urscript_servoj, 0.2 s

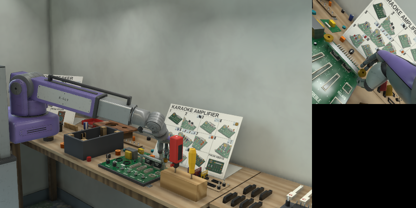R joints 61 79 126 37 -71 -83, 442 -487 75, 0 -1 -100, 98 20 0, 31, tips 15 25 122, 24 71 123, 6 70 123, -9 31 78, -18 32 70. Torso joints 690. Base. Camera -685 -1486 646, 71 67 -21, 69 -72 3
servoj([1.0681, 1.3828, 0.126, 0.6479, -1.2342, -1.4476])
rq_move(171)
set_thumb([0.015, 0.025, 0.122])
set_index([0.024, 0.071, 0.123])
set_middle([0.006, 0.070, 0.123])
set_ring([-0.009, 0.031, 0.078])
set_little([-0.018, 0.032, 0.070])
set_torso([0.690])
set_base([0.000, 0.000, 0.0000])

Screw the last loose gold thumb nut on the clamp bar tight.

servoj([1.0745, 1.3875, 0.144, 0.6612, -1.3386, -1.5762])
set_middle([0.006, 0.069, 0.123])
set_little([-0.018, 0.033, 0.070])
set_base([0.000, 0.000, -0.0002])
